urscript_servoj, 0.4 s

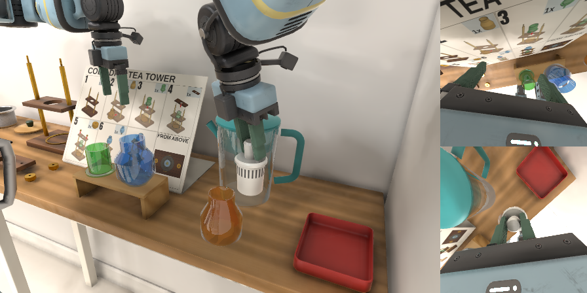R joints 122 35 -124 117 -99 63 -91, 438 -170 196, 24 -4 -97, -11 -99 1, 26. L joints 93 59 -84 128 86 -92 68, 353 249 220, 0 0 -100, 0 -100 0, 110. Torso joints 504. Base. Camera 97 -513 412, 56 72 -41, 79 -62 0
servoj([2.1234, 0.6069, -2.1652, 2.0413, -1.7363, 1.0984, -1.5879]) # right
rq_move(194) # right
servoj([1.6150, 1.0352, -1.4642, 2.2266, 1.5004, -1.6008, 1.1879]) # left
rq_move(0) # left
set_torso([0.504])
set_base([0.000, 0.000, 0.0000])

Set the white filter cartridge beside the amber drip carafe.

servoj([2.1096, 0.4112, -2.1014, 2.1712, -1.7753, 1.1369, -1.3015]) # right
rq_move(254) # right
servoj([1.6166, 1.0350, -1.4631, 2.2280, 1.5008, -1.6020, 1.1895]) # left
